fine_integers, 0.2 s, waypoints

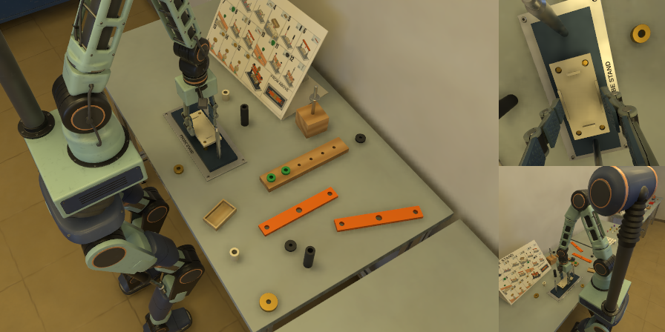R 319 36 64, 0 0 -100, -100 1 0, 57. Base. Camera -51 -852 1168, 30 50 -81, 85 -52 -1
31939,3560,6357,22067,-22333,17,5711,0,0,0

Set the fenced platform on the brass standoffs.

31887,3476,6357,21970,-22431,18,7211,-21,-19,-3
